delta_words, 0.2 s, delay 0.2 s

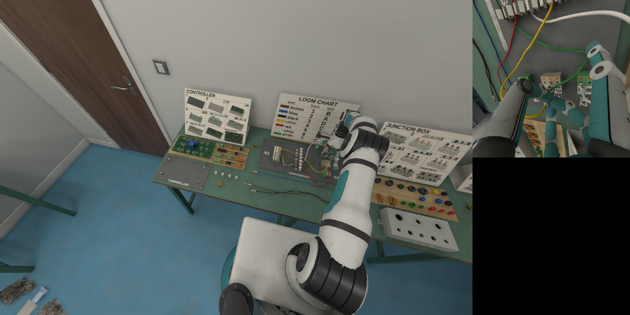R 541 834 555, -6 96 -27, 97 12 20, 1, tips 0 -8 133, 89 -29 145, 4 4 130, -7 9 134, -95 -31 143. Base. Camera 1761, 0 83 55, 100 0 0

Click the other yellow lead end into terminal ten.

R left 12 down 9 away 5 close 1t500509492i500500500m496497496r507490491l495498496 B500500500
